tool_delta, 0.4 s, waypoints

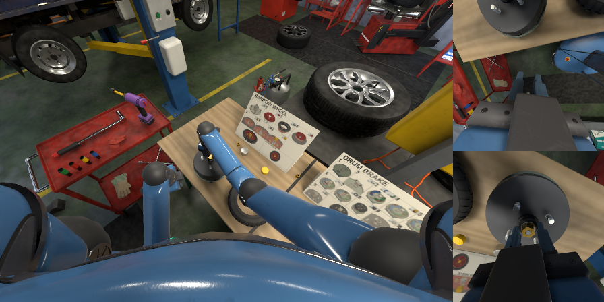R -85 755 438, 0 100 1, -96 0 29, 36. L -209 673 262, 2 97 25, 33 23 -91, 23. Base. Camera 892, 0 85 53, 100 0 0

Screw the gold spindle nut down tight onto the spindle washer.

R501500500500500500464 L500500500 B500500500
